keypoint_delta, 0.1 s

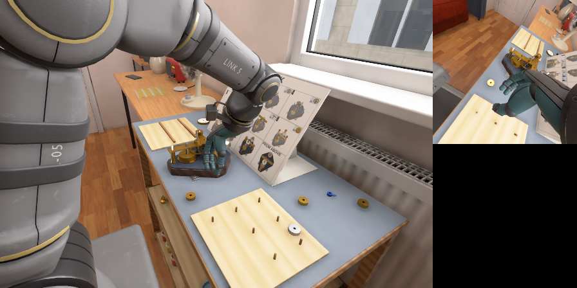R -3 303 418, -12 92 -37, -39 30 87, 29, tips 12 18 104, 20 61 105, 6 60 105. Base. Camera 428, 0 50 87, 100 -1 0

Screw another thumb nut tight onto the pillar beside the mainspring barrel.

R457478499540524551504507542t500500500i501500500m500500500
